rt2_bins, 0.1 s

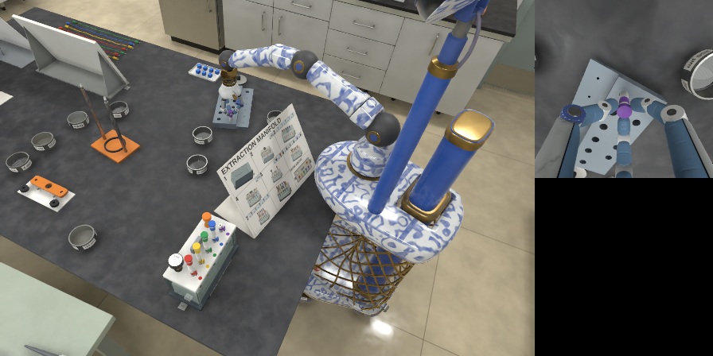R 692 88 885, 1 0 -100, 78 62 1, 20, tips 0 -17 147, 16 9 147, -16 9 147. Base. Camera -218 898 1924, 40 -48 -78, -74 -68 4

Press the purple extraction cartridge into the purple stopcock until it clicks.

0 128 128 128 128 128 128 250 128 129 128 127 127 128 129 127 128 128 128 128
